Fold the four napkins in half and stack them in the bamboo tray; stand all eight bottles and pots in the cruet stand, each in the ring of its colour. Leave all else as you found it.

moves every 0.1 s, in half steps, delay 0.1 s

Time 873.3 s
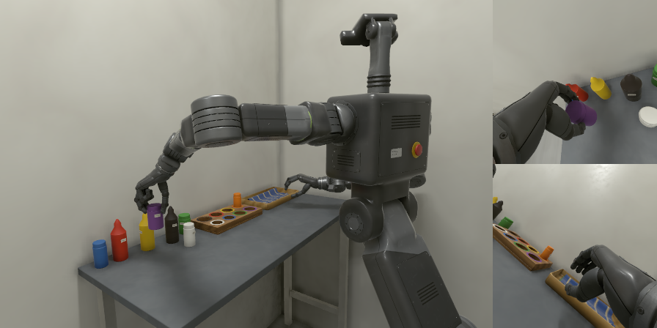C509 R548588595425563518438423513031t515524624i521570625m504570625r488571622l472573609e671564561 L426568479500600499596500471042t515482624i523425625m506426625r490458556l478458551e482501402

L564494568500518500500
L562494568500518500500
L562496568500518500500
L562496570500520500500
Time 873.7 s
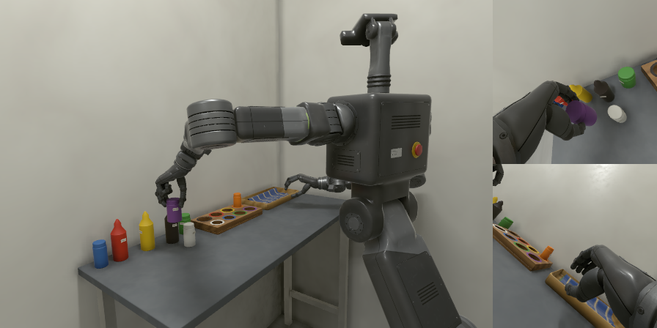C509 R548588595425563518438423514031t515524624i521570625m504570625r488571622l472573609e671564561 L438568492500600499591500460042t515482624i523425625m506426625r490458556l478458551e479504407

L560496569500520498500
L560496569500520498500
L558498569500520500500
L556500569500518500500
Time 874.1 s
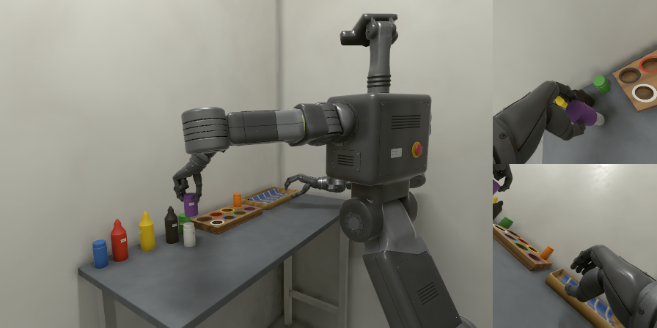C509 R548588595425564518438423513031t515524624i521570625m504570625r488571622l472573609e671564561 L450568506500600499585499448042t515482624i523425625m506426625r490458556l478458551e474507415

L554500571500518500500
L554500573500518500500
L552500575500520500500
L552500575500520500500e480518569
